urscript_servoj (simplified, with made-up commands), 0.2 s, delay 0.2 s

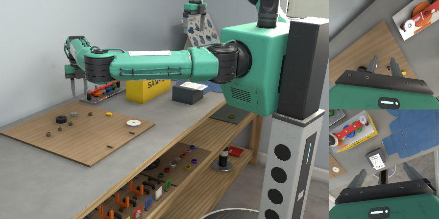R joints 121 34 -93 107 -61 97 -106, 489 -111 1184, 0 0 -100, 0 -100 0, 110. L joints 89 55 -90 80 89 -89 -5, 665 425 947, 1 0 -100, -51 -86 0, 38. Torso joints 608. Base. Camera -630 1278 1496, 63 -68 -38, -72 -69 3
right: servoj([2.1082, 0.5990, -1.6162, 1.8665, -1.0709, 1.6863, -1.8534])
right: rq_move(0)
left: servoj([1.5562, 0.9574, -1.5726, 1.4046, 1.5596, -1.5447, -0.0832])
left: rq_move(167)
set_torso([0.608])
set_base([0.000, 0.000, 0.0000])

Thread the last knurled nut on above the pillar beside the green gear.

right: servoj([2.1092, 0.5981, -1.6156, 1.8644, -1.0702, 1.6878, -1.8544])
left: servoj([1.5295, 1.0896, -1.5808, 1.4697, 1.5561, -1.5089, 0.5455])
